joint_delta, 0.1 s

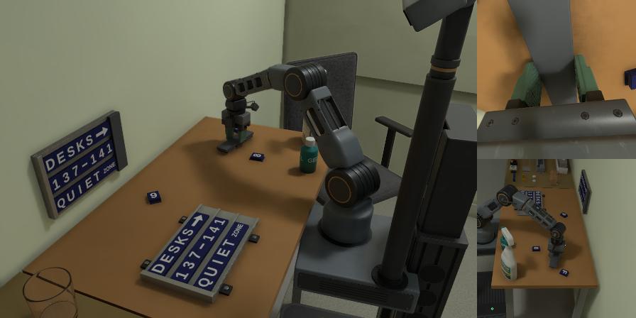R joints 36 34 81 0 64 -107, 488 -309 32, 1 -1 -100, -95 32 -1, 45. Torso joints 467. Base. Camera 111 970 690, 24 -84 -49, -96 -27 0

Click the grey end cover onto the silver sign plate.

R496482500500518514490 B500500500
